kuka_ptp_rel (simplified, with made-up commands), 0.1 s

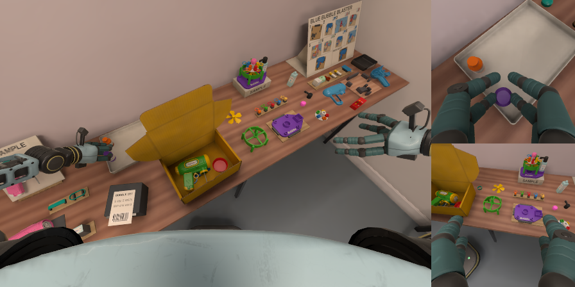R joints -34 40 50 124 93 -77 46, 386 -383 308, 59 49 -64, 64 -77 0, 112, tips 19 -66 131, 19 66 131, -19 66 131, -19 -66 131. L joints 49 86 -94 97 75 -10 96, 447 447 90, 57 -14 -81, -24 -97 0, 9, tips 19 14 130, 19 -11 129, -19 -16 131, -19 17 130. Torso joints 807. Base. Head 0 60. Camera 119 1 710, 50 0 -87, 0 -100 0

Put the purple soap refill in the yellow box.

L: PTP_REL {A1 0.13, A2 0.52, A3 0.26, A4 0.57, A5 0.24, A6 -0.39, A7 -0.20}
L: GRIP(0.0)
L: SET_thumb({thumb_x 0.0, thumb_y -2.4, thumb_z -1.3})
L: SET_index({index_x 0.0, index_y 3.2, index_z -2.1})
L: SET_middle({middle_x 0.0, middle_y 3.0, middle_z -2.0})
L: SET_ring({ring_x 0.0, ring_y -3.0, ring_z -2.0})
